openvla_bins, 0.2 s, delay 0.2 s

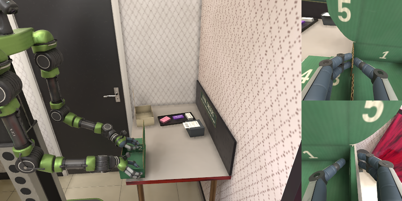R -66 414 1165, 86 48 19, 2 33 -94, 29, tips 0 -24 146, 12 22 146, -12 23 146. L -92 309 1359, 93 31 17, 2 45 -89, 1, tips 0 11 145, 12 -7 146, -12 -7 146. Base. Camera 1797, -6 -89 -45

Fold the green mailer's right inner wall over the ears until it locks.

125 102 114 128 128 128 60 128 128 128 128 128 128 128 128 128 123 112 120 128 128 128 78 128 142 129 128 113 129 128 113 129 128 128 128
